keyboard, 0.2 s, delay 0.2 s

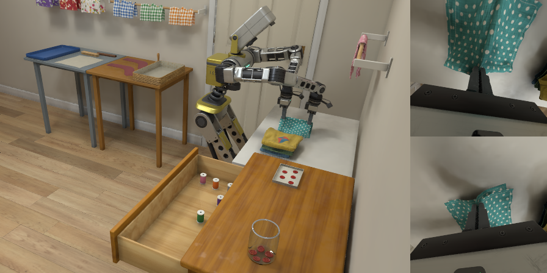R 645 821 1804, -4 100 1, -39 0 -92, 3. L 507 819 1865, 3 100 -1, -39 0 -92, 3. Base. Camera 1644, 2 46 89, 100 -5 0

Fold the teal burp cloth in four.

R> d2 r18 w4 x2 L> d2 r17 w5 x3
